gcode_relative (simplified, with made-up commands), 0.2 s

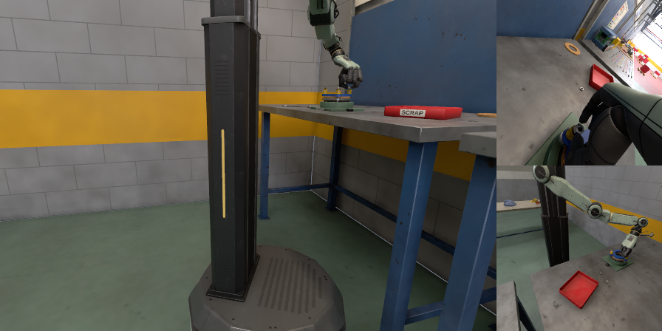R 292 603 961, 0 0 -100, 68 -73 0, 13, tips 22 34 129, 23 79 131, 8 53 89, -13 48 79. Base. Camera 141 -896 942, -23 94 -26, 97 24 1

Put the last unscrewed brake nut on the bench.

G91 G1 X0.0 Y0.0 Z0.0 A0.0 B0.0 C0.0 S11.5
M100 (thumb) 0.0 1.6 -0.3
M100 (index) 0.3 -2.2 0.3
